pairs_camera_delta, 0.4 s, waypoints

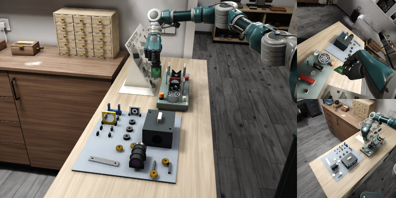R 39 -160 1315, 2 88 47, -14 47 -87, 0, tips 14 39 124, 22 53 126, 5 54 125, -10 43 56, -22 42 51. Base. Camera 695, 2 -87 -49

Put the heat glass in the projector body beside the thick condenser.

position x=+91 y=-30 z=+72 rotation rx=-0.2 ry=+1.1 rz=-2.0 thumb thumb_x=+4 thumb_y=+21 thumb_z=-9 index index_x=-1 index_y=-12 index_z=-5 middle middle_x=+0 middle_y=-10 middle_z=-5 ring ring_x=+0 ring_y=-1 ring_z=+0 little little_x=+0 little_y=+0 little_z=+0 | base forward=+0 left=+0 turn_left=+0.0
